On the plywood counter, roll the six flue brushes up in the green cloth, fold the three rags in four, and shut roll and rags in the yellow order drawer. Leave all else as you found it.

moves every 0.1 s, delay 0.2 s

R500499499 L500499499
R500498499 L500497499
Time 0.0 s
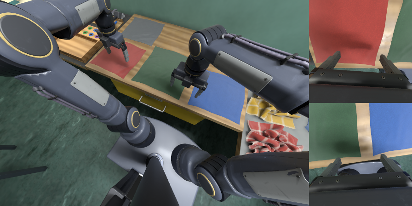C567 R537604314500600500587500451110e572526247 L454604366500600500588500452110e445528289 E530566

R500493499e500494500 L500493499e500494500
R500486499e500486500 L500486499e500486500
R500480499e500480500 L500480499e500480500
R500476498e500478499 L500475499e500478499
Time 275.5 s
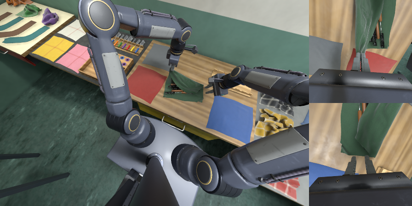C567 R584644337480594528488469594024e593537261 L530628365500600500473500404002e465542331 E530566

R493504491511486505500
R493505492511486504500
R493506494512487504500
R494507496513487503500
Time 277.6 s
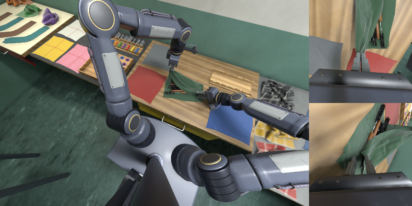C567 R574654338448567554454425548024e631568249 L530628365500600500473500404002e464542331 E530566

R492499507e498502510
R494499506e499502508
Re500502504
hold
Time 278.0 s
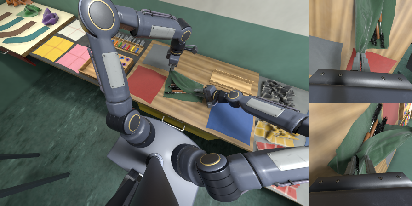C567 R571654341448567554454426548024e630569253 L530628365500600500473500404002e465542331 E530566

R499500499
hold
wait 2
R500499499500500499494
hold
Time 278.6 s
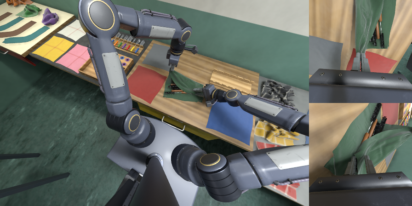C567 R570654341448567554454425548024e630569253 L530628365500600500473500404002e465542331 E530566

R499499499
hold
R499499499500500500494
hold
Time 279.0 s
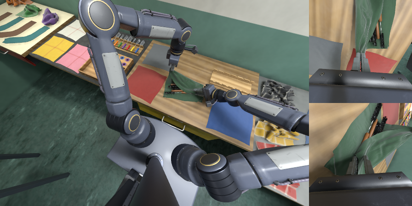C567 R570654341449567554453426548018e630569253 L530628365500600500473500404002e465542331 E530566

R499499500500500500496
hold
R500500499500500500497
hold
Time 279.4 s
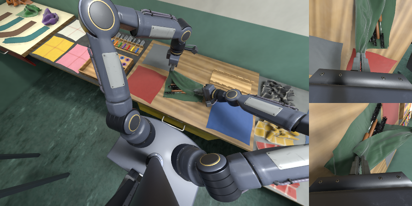C567 R570654341449567554453426548006e630569253 L530628365500600500473500404002e465542331 E530566

hold
hold
hold
R499499500500500500504
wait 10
R500498499499501500500
R501496499497503500500
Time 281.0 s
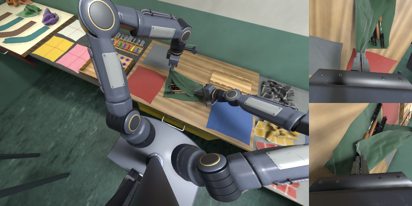C567 R570654341449567554453426548002e630569253 L530628365500600500473500404002e465542331 E530566

R502494499494505499500e491486502
R504492498491506499500e485480504
R505491498489508499500e478472506 L499499500500499500500
R505489499487510498500e473469508
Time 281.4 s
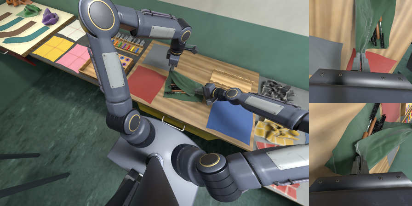C567 R571652341453572551456431557002e626563254 L530628365500600500473500404002e464542331 E530566

R505487499486511498500e471469508 L500499500500499500500
R506487499486511498500 L500499500500499500500
R507486500486511498500
R507487501486511498500 L499500500500499500500
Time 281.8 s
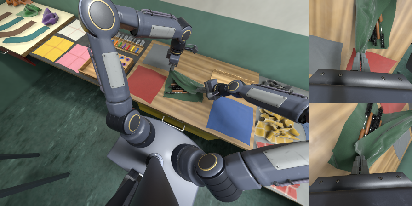C567 R574647341462582542465444575002e614550257 L530628365500600500475500403002e465542332 E530566

R507488503487513498500 L500500500500498500500
R507489504488514497500
R507490505489514496500 L500499500501499500500
R508491506490515496500 L499499501501498500500
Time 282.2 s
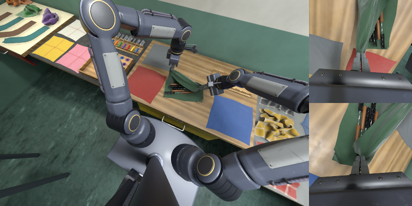C567 R577642342471590532478461590002e605544260 L530628366500600500476500403002e465542332 E530566

R508491507491516496500 L499499501500498500500
R508492507491516496500 L500499501500498500500
R507492507491515496500 L500500500500498500500
R508492508490515496500 L500500500500498500500
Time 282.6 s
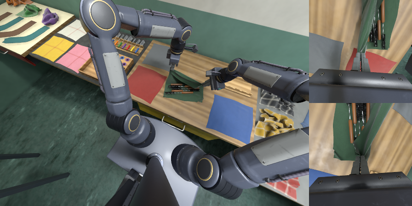C567 R580638345483595525498475597002e597541264 L530628366500600500479500402002e465542332 E530566

R508492508490516496500 L500500501500498500500
R508492508491516496500 L500500502500498500500
R508493509491515496500 L500500501500498500500
R508495509491515496500 L500500501500498500500
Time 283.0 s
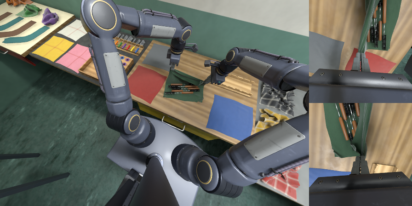C567 R584635349492599514519488597002e591541271 L531628367500600500482500402002e466542332 E530566

R508496509491515496500 L501501502500498500500
R508496509492516496500 L501501504500496500500
R507497510495517498500 L501502506501492500500
R506499511498518499500 L502503508501487500500
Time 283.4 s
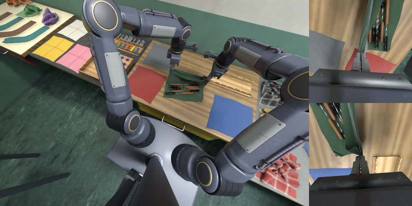C567 R587633353499600502540499592002e586545279 L531629368500600500485500401002e466543333 E530566

R507500511500518500500 L504504509500485501500
R507501511500518500500 L504505511500484501500
R507503512500518500500 L504505512500484500500
R507504512501518499500 L504505512501484500500
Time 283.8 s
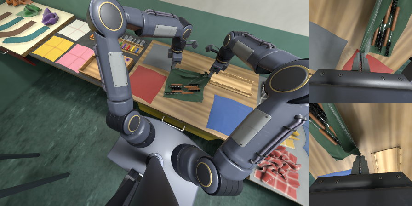C567 R589633359500600500562500578002e584549285 L533631372500600500505500400002e470544335 E530566

R507504512501519499500 L504505512501484500500
R507504512500519500500 L504505512500485501500
R507505512500518500500 L504506512500485501500
R508506512501518499500 L504507512500484500500
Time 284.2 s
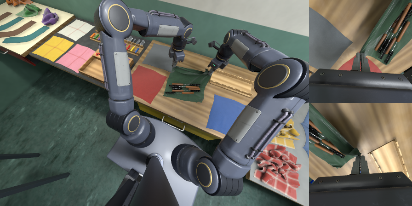C567 R591635364500600500581501559002e583553290 L535633378500600500528500404002e473547337 E530566

R507506511501519499500 L503507511501484500500
R507506511500519499500 L503507511501484501500
R508508511500518500500 L503508512500483501500
R508510512501518500500 L504510513500483500500
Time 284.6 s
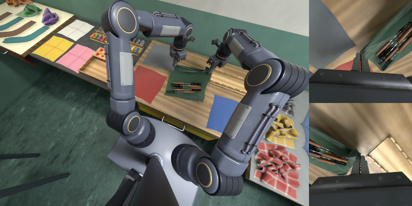C567 R593638370500600500594500535002e581558295 L537636383500600500548500413002e477549340 E530566

R509511512501518499500 L503512513501482500500e509513510
R509512512500517499500 L503513513501481501500e510513510
R509514512500517499500 L502515514500481501500
R509514512500517499500 L502515514500481501500
